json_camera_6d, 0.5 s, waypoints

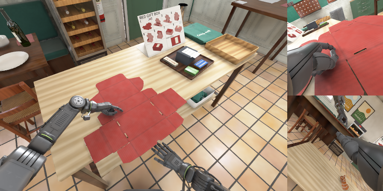R 96 322 663, -32 34 89, -65 -76 5, 25, tips 46 87 62, 23 120 82, 3 129 86, -15 122 82, -34 105 70. L -170 114 747, 38 70 60, -77 60 -22, 0, tips 27 -66 79, 26 -95 101, 4 -34 54, -9 -32 50, -18 -32 46. Base. Head 0 50. Camera 1419, 0 -64 -77
{"right": {"position": [0.096, 0.322, 0.663], "rotation": [-0.692, 0.555, -0.461, -0.646, -0.761, 0.054], "gripper": 0.025, "thumb": [0.046, 0.087, 0.062], "index": [0.023, 0.120, 0.082], "middle": [0.003, 0.129, 0.086], "ring": [-0.015, 0.122, 0.082], "little": [-0.034, 0.105, 0.070]}, "left": {"position": [-0.170, 0.114, 0.747], "rotation": [0.510, 0.383, -0.770, -0.773, 0.597, -0.215], "gripper": 0.000, "thumb": [0.027, -0.066, 0.079], "index": [0.026, -0.095, 0.101], "middle": [0.004, -0.034, 0.054], "ring": [-0.009, -0.032, 0.050], "little": [-0.018, -0.032, 0.046]}, "base": [0.000, 0.000, 0.000], "head": [-0.001, 0.878]}

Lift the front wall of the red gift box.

{"right": {"position": [0.076, 0.233, 0.615], "rotation": [-0.623, 0.599, -0.503, -0.653, -0.752, -0.086], "gripper": 0.025, "thumb": [0.046, 0.087, 0.062], "index": [0.023, 0.120, 0.081], "middle": [0.004, 0.130, 0.085], "ring": [-0.015, 0.122, 0.082], "little": [-0.034, 0.105, 0.070]}, "left": {"position": [-0.170, 0.117, 0.749], "rotation": [0.514, 0.383, -0.768, -0.775, 0.591, -0.224], "gripper": 0.000, "thumb": [0.028, -0.066, 0.079], "index": [0.022, -0.090, 0.103], "middle": [0.004, -0.034, 0.054], "ring": [-0.009, -0.032, 0.050], "little": [-0.018, -0.031, 0.046]}, "base": [0.000, 0.000, -0.001], "head": [-0.001, 0.878]}
